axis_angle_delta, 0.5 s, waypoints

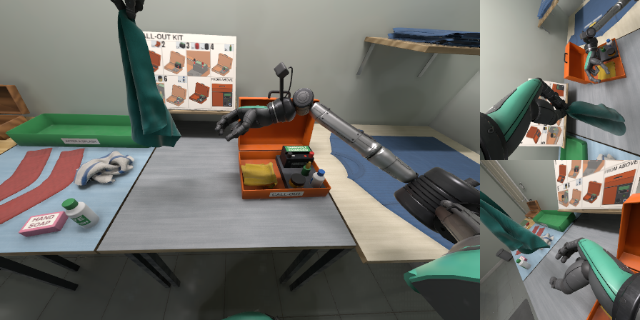R 551 -102 1030, -32 83 -45, 95 29 -14, 40, tips 15 19 124, 24 74 125, 6 74 125, -10 40 66, -21 39 59. L 600 60 1281, 22 6 -97, -31 95 -1, 0, tips 12 -38 125, 24 -47 125, 6 -50 125, -10 -43 56, -22 -42 51. Base. Head -16 33. Camera 165 -25 1277, 71 -23 -66, -27 -96 5

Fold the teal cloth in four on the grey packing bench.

right position: 0.0 0.0 0.0; gripper: 4.0; thumb: 0.0 0.0 0.0; index: 0.0 0.0 0.0; middle: 0.0 0.0 0.0; ring: 0.0 0.0 0.0; little: 0.0 0.0 0.0
left position: 0.0 0.0 -0.1; rotation: 0.35 -0.38 -0.85 38.4; thumb: 0.5 -2.0 -0.7; index: -0.3 0.8 -0.3; middle: -0.1 0.8 -0.4; ring: 0.0 0.0 0.0; little: 0.1 0.1 0.0
base: 0.0 0.0 0.0
head: 0.1 0.0
